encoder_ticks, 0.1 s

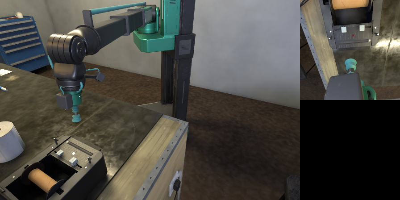R joints -65 93 283 276 -4 -84 12, 504 965 192, 12 11 -99, 80 -59 3, 40. Torso joints 680. Camera 398 1400 504, -20 -82 -54, -97 26 -3
1304,3105,283,276,2008,1088,2182,40,680

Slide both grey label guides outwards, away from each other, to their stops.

1319,3093,296,289,2012,1107,2133,40,680
